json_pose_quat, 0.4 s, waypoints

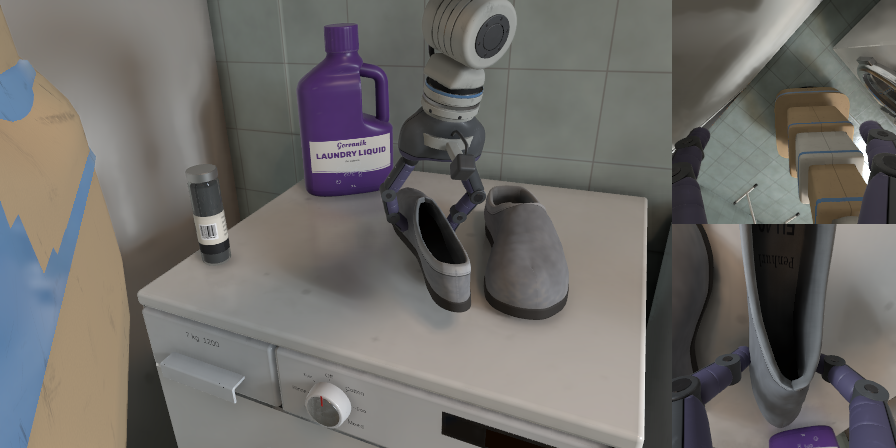R 400 -511 75, 23 8 -97, 26 96 14, 40, tips 0 -34 146, 0 22 145. L 441 172 216, 0 0 -100, 0 -100 0, 126, tips 0 75 146, 0 -74 147. Camera -128 -239 362, 86 -26 -43, -32 -95 -6
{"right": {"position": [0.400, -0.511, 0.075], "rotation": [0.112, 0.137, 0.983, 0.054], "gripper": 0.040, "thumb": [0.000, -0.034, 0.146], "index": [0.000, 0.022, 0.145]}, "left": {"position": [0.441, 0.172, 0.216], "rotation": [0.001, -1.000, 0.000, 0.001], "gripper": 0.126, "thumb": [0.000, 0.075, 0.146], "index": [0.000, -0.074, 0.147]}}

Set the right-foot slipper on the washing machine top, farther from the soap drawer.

{"right": {"position": [0.389, -0.518, 0.043], "rotation": [0.110, 0.105, 0.987, 0.058], "gripper": 0.023, "thumb": [0.000, -0.017, 0.142], "index": [0.000, 0.001, 0.138]}}
